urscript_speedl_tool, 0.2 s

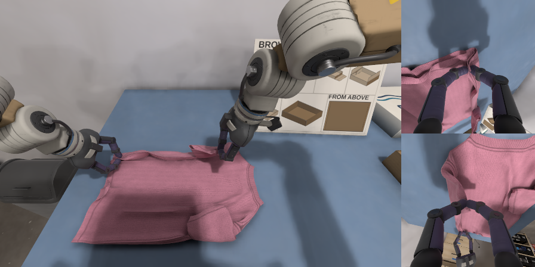R 54 348 283, -24 96 16, 4 17 -98, 0, tips 0 -9 143, 0 3 142. L -242 413 305, 21 89 40, 1 -41 91, 0, tips 0 10 145, 0 -7 144. Base. Head 0 45. Camera 1244, 0 71 70, 100 0 0

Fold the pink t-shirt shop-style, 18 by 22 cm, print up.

speedl(in_tool([0.003, 0.017, 0.011, 0.05, 0.00, -0.03]), a=5) # right
rq_move(255) # right
set_thumb([0.000, 0.000, 0.000]) # right
set_index([0.000, 0.000, 0.000]) # right
speedl(in_tool([0.001, -0.005, 0.001, -0.12, 0.00, 0.03]), a=5) # left
rq_move(255) # left
set_thumb([0.000, 0.000, 0.000]) # left
set_index([0.000, 0.000, 0.000]) # left
set_base([0.000, 0.000, 0.00])
set_head([0.00, 0.00])
